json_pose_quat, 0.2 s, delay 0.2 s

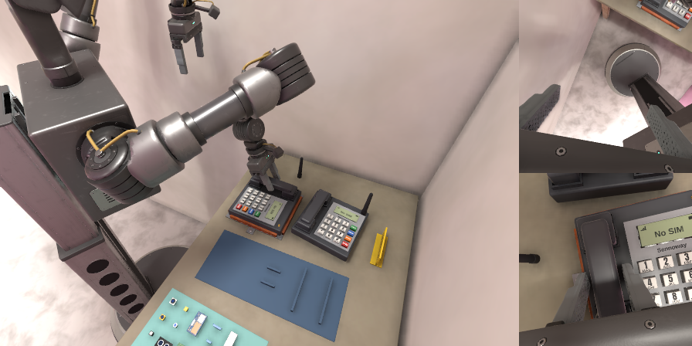R 466 -227 65, 20 -35 -91, -87 -49 0, 42. L 376 70 394, 0 0 -100, -76 -65 0, 110. Base. Camera 74 -733 754, 39 58 -71, 82 -57 -1
{"right": {"position": [0.466, -0.227, 0.065], "rotation": [0.105, 0.843, -0.496, 0.178], "gripper": 0.042}, "left": {"position": [0.376, 0.070, 0.394], "rotation": [0.000, 0.909, -0.416, -0.002], "gripper": 0.110}, "base": [0.000, 0.000, 0.000]}

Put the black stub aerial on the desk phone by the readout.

{"right": {"position": [0.479, -0.226, 0.096], "rotation": [0.093, 0.859, -0.475, 0.167], "gripper": 0.034}}
